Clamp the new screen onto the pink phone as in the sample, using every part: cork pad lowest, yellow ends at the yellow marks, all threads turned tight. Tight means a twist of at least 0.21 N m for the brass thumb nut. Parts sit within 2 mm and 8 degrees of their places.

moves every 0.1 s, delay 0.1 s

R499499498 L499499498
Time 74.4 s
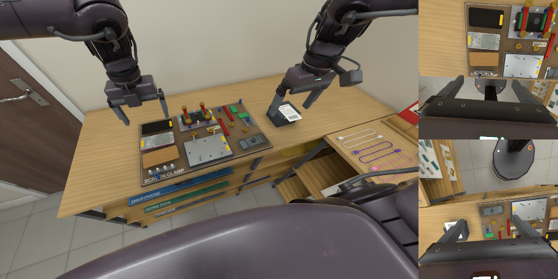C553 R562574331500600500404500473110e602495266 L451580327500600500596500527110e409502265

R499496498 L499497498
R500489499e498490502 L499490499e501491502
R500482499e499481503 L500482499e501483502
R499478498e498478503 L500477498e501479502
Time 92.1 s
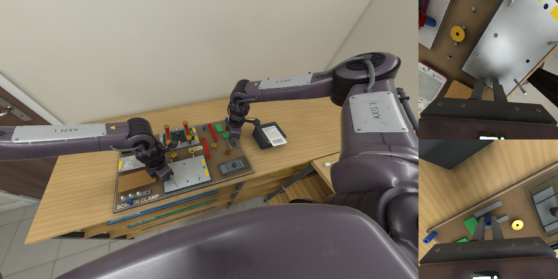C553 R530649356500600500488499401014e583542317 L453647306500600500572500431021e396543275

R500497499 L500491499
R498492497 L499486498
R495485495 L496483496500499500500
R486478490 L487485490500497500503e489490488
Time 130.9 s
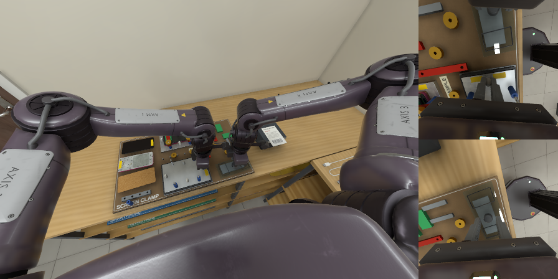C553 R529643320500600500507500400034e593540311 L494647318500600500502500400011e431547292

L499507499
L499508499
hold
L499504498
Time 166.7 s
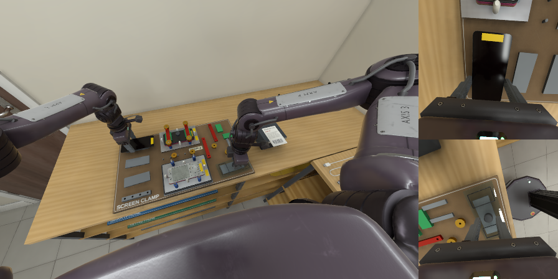C553 R529642319500600500507500400034e595539311 L407641345500600500524500403073e397547275

L547468472500499500500e493472491
L555480467e498478495
L559492465499499499500e504486501
L561499464499499499500e509490506
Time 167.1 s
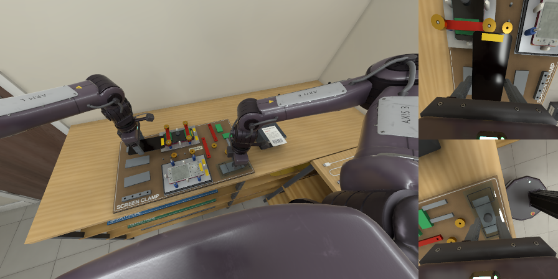C553 R529643319500600500507500400034e594540311 L430632332499600500526500403073e394537273

L561500465e513494510
L560500464500499500500
L558499466e521498516
L549501471e524494516
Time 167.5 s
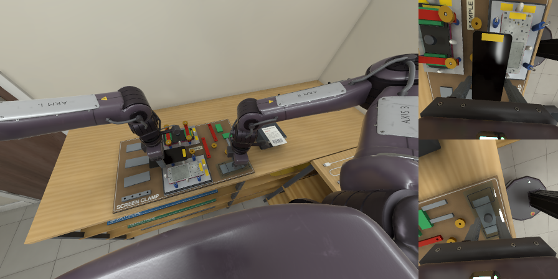C553 R529643319500600500507500400034e594540311 L457632317499600501527501404073e401535278

L538505477499499499500e522498514
L523515485
L510522492
L503520497
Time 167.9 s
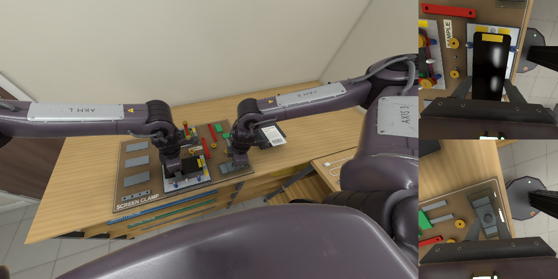C553 R529643319500600500507500400034e594540311 L469639310500600499528499404073e408537283

L500513499
L499505499
hold
hold
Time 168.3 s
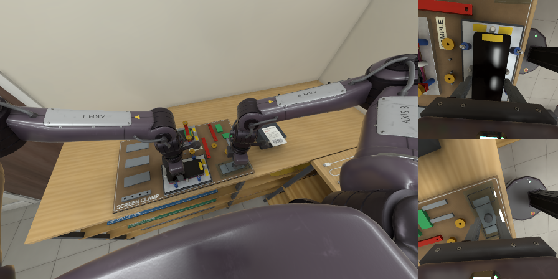C553 R529643319500600500507500400034e594540311 L469642310500600499528499404073e408539283

hold
hold
hold
L499500499
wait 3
R500500499 L499499499501500498500
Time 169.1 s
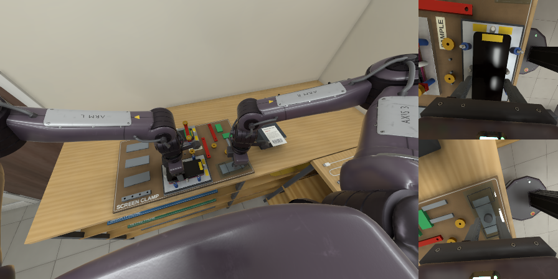C553 R529643319500600500507500400034e594540311 L468642310500600500528500404073e408539283

R499502499 L499499499502500495500
R499504499 L499500499501500494500
R499504499 L499503499
R500504499 L500504498
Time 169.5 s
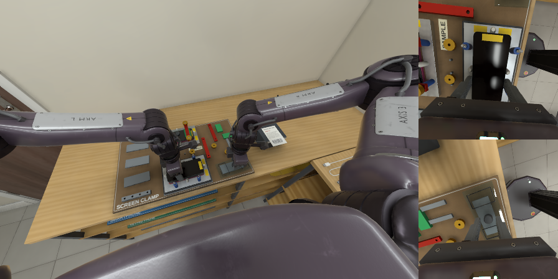C553 R529644320500600500507500400034e594540312 L468642311506600501528499404073e404541281

R501505499 L500504499501500500500
R500505499 L500504499
R499504499 L500504499
R499504498 L499504499
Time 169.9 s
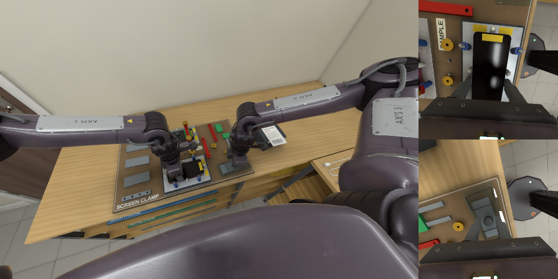C553 R529647320500600500507500400034e593542312 L468645311506600502528500404073e404542281

R500504498 L499504498
R500503499 L499503498
hold
hold
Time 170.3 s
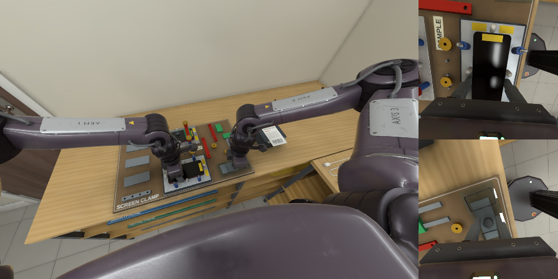C553 R529648319500600500507500400034e593542312 L468646310506600502528500404073e404543281

R499499499501500500466 L500499499500500500510
hold
hold
hold
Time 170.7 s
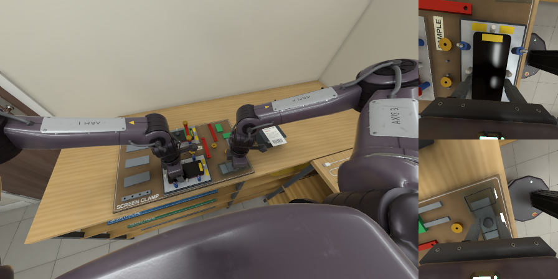C553 R529648320500600501507501400023e593542312 L468646310506600502528500404083e404543281

hold
hold
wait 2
R499495499 L499496499
R497488498 L499489499
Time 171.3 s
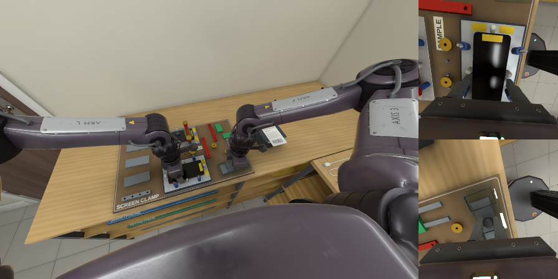C553 R529648319500600501507501400021e593542312 L468646310506600501528500404083e404542281

R488474497 L497476499
R476462495500501500500e483480507 L492466500e493478491
R459459493e465477514 L478465503500500501500
R443464491500501499500e449482520 L464471506
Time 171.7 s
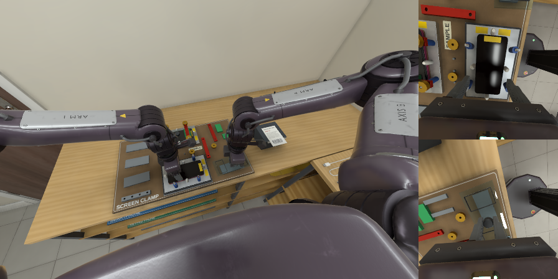C553 R521636318500600501506501400021e585535315 L465634311506600502528500404083e400534277

R433477490500502500500e437488519 L449482510499500501500
R430491489500502500500e431495515 L439493513499500502500
R433501490500502500500e433503510 L435498513499500503500
R439508490e439509505 L437499513500500503500
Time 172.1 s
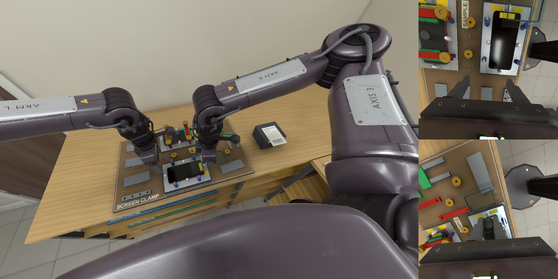C553 R492628315501600501504501400021e556532322 L443628316504600501528500404083e391530266

R455518491500501502500e452515501 L447500511500500503500
R472526494 L460501508
R488522498 L477501505
R498514500 L490501502
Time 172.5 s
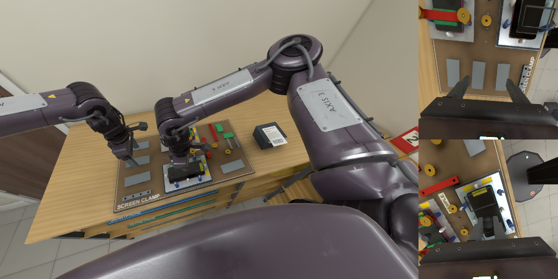C553 R475637312500600500502500400021e542538322 L421628321501600500528500404083e387531261

R502506500 L497500500
R502501499
hold
hold
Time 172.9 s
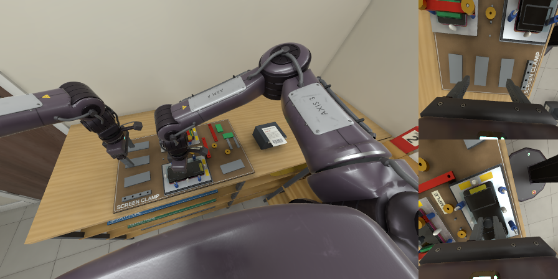C553 R474639312499600501502501400021e541539322 L419629321501600500528500404083e386531261

hold
hold
R502499500 L503499500
R503499500 L504499500
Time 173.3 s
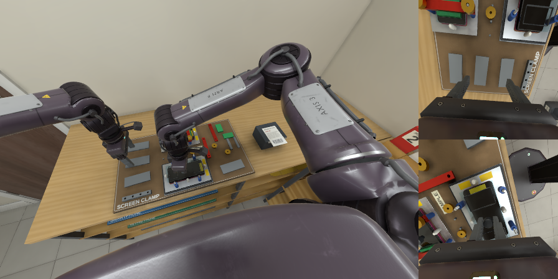C553 R474639312499600501502501400021e541539322 L419629322501600500528500404083e386531261

hold
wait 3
R502500499
R502501499500500499500
R502502499
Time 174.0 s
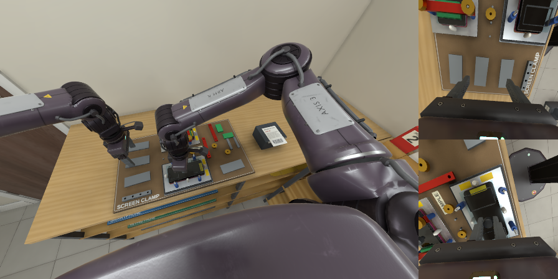C553 R475639312499600501502501400021e541540322 L420629322501600500528500404083e386531261

R501504499
R501505499
R501504499
R501504499
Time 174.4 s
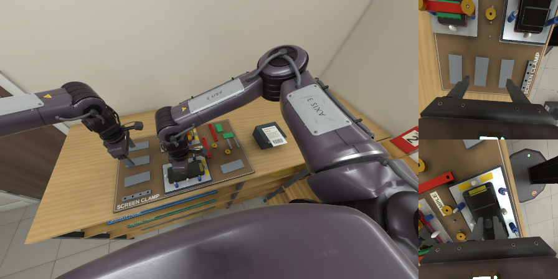C553 R475642312500600500502500400021e540541322 L420629322501600500528500404083e386531261

R501503499500500500510
R501501499
hold
hold
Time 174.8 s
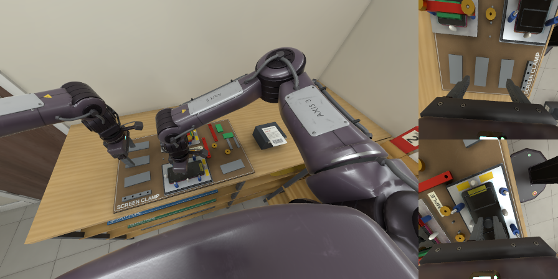C553 R474643312500600500502500400026e540542322 L420629322501600500528500404083e386531261

hold
hold
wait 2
R502495500
R502488500
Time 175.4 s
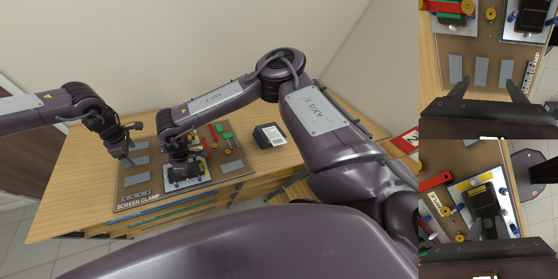C553 R475642312500600500502500400031e540541322 L420629322501600500528500404083e386531261

R501480499
R502476500501501501500
R508482506501505501500e511490500
R516491514500511500537e516494501
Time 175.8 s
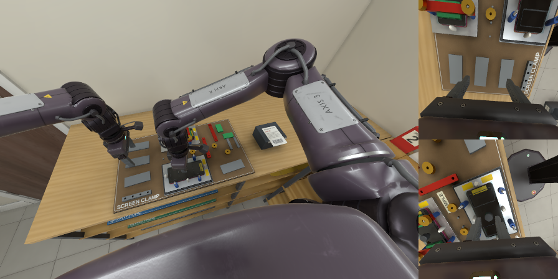C553 R477633314500600501496501400031e544536322 L420629322501600500528500404083e387531261

R527497526499519500500e526499502
R537500538499526500500
R545501545500531500500
R548502547500534500500
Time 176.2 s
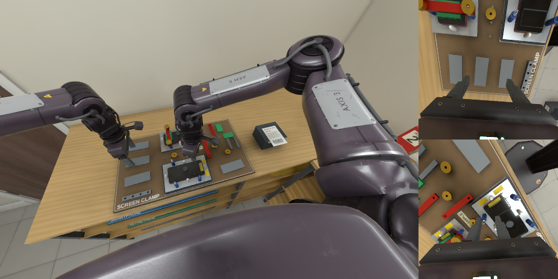C553 R493633331500600500456500410051e559537323 L420629322501600500528500404083e386531261

R549506548500536500500
R549512548500535500500e528510496
R548517548500534500500e522511496
R545520547500534500500e516513497
